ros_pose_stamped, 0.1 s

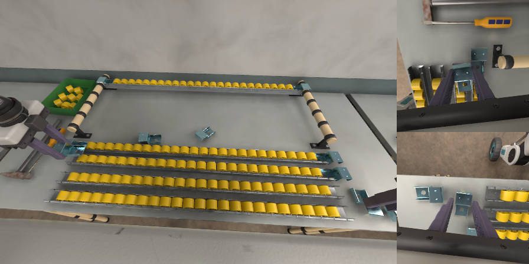R 256 -498 56, 0 0 -100, 11 99 0, 45. L 375 471 67, 1 -2 -100, 100 10 1, 40. Base. Head 3 54. Camera 143 4 524, 58 3 -81, 5 -100 0
right_pose: {position: {x: 0.2558, y: -0.4977, z: 0.0564}, orientation: {x: 0.054, y: 0.999, z: 0.001, w: 0.000}}
right_gripper: {position: 0.0446}
left_pose: {position: {x: 0.3747, y: 0.4708, z: 0.0670}, orientation: {x: 0.672, y: 0.741, z: -0.003, w: 0.008}}
left_gripper: {position: 0.0395}
base: {forward: 0.0000, left: 0.0000, turn_left: 0.000}
head: {pan: 0.050, tilt: 0.949}

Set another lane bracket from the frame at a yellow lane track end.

right_pose: {position: {x: 0.2559, y: -0.4977, z: 0.0564}, orientation: {x: 0.054, y: 0.999, z: 0.000, w: 0.000}}
left_pose: {position: {x: 0.3647, y: 0.5205, z: 0.0560}, orientation: {x: 0.657, y: 0.754, z: -0.003, w: 0.008}}
left_gripper: {position: 0.0000}
head: {pan: 0.052, tilt: 0.949}
